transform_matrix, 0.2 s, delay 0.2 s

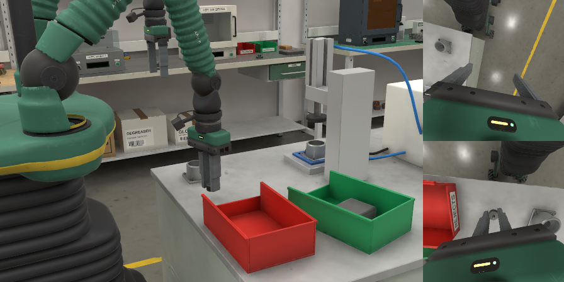R 408 -157 885, 0 0 -100, -31 95 0, 23. L 421 277 1109, 0 0 -100, 0 100 0, 110. Base. Camera 4 -1142 1341, 37 88 -31, 92 -40 -4
right matrix: -0.951 -0.309 0.004 0.408 -0.309 0.951 0.002 -0.157 -0.005 0.000 -1.000 0.885; gripper: 0.023
left matrix: -1.000 0.000 -0.003 0.421 0.000 1.000 -0.001 0.277 0.003 -0.001 -1.000 1.109; gripper: 0.110
base: 0.000 0.000 0.000

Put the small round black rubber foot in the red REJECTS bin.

right matrix: -0.948 -0.317 0.006 0.408 -0.317 0.949 0.000 -0.195 -0.006 -0.002 -1.000 0.963; gripper: 0.014
left matrix: -1.000 0.000 -0.002 0.420 0.000 1.000 -0.001 0.278 0.002 -0.001 -1.000 1.109
